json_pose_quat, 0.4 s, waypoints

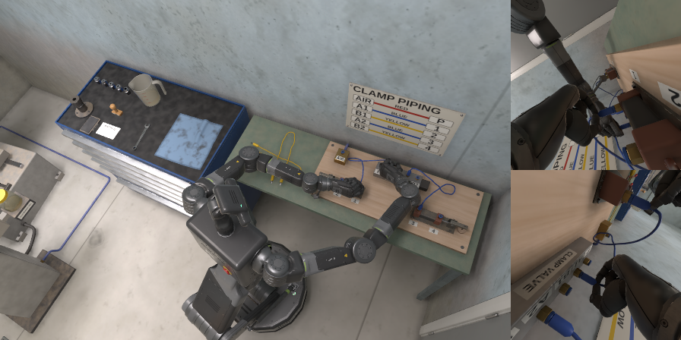R 738 -275 86, 90 31 -30, -36 92 -14, 0, tips 18 42 105, 19 55 107, 7 45 63, -10 43 56, -22 42 51. L 569 -230 99, 94 -31 -17, 29 95 -11, 0, tips 17 -42 108, 18 -55 109, 6 -45 63, -10 -43 56, -22 -42 51. Base. Camera -92 -534 1594, 25 42 -87, 66 -73 -16
{"right": {"position": [0.738, -0.275, 0.086], "rotation": [0.591, -0.188, 0.783, 0.055], "gripper": 0.000, "thumb": [0.018, 0.042, 0.105], "index": [0.019, 0.055, 0.107], "middle": [0.007, 0.045, 0.063], "ring": [-0.010, 0.043, 0.056], "little": [-0.022, 0.042, 0.051]}, "left": {"position": [0.569, -0.230, 0.099], "rotation": [0.630, 0.079, 0.761, -0.136], "gripper": 0.000, "thumb": [0.017, -0.042, 0.108], "index": [0.018, -0.055, 0.109], "middle": [0.006, -0.045, 0.063], "ring": [-0.010, -0.043, 0.056], "little": [-0.022, -0.042, 0.051]}, "base": [0.000, 0.000, 0.000]}

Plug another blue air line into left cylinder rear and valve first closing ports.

{"right": {"position": [0.740, -0.277, 0.089], "thumb": [0.021, 0.061, 0.092], "index": [0.023, 0.036, 0.094], "ring": [-0.010, 0.044, 0.056], "little": [-0.021, 0.041, 0.051]}, "left": {"position": [0.570, -0.230, 0.101], "rotation": [0.630, 0.078, 0.761, -0.137], "thumb": [0.022, -0.065, 0.090], "index": [0.024, -0.033, 0.092], "middle": [0.006, -0.045, 0.062], "ring": [-0.011, -0.043, 0.056], "little": [-0.021, -0.042, 0.051]}}
